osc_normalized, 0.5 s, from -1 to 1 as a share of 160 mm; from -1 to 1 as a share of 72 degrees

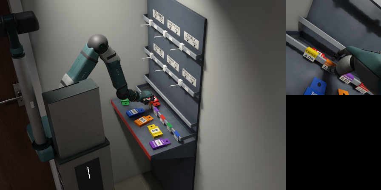R 95 -510 52, 13 -32 -94, -14 -94 30, 6, tips 18 44 123, 21 86 125, 6 43 74. Base. Camera -1371 350 1287, 72 -40 -57, -51 -86 -3

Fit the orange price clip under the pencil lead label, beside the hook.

[0.000, 0.003, -0.046, 0.000, 0.000, 0.000, 1.00, 0.014, 0.063, -0.025, 0.000, -0.045, 0.000, 0.000, 0.000, 0.000, 0.000, 0.000, 0.000]
